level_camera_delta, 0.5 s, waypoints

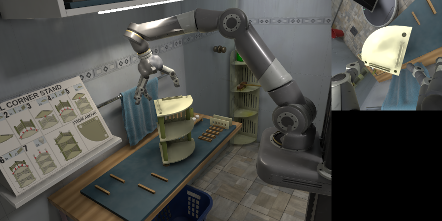R -59 427 1166, 29 95 12, -93 31 -18, 117, tips 0 -74 176, 30 124 157, 0 66 178, -30 125 157. Base. Camera 802, -4 42 91, 100 9 0

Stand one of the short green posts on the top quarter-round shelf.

R534504571506485508465t500515500i500500500m500477500r500499500 B500500500
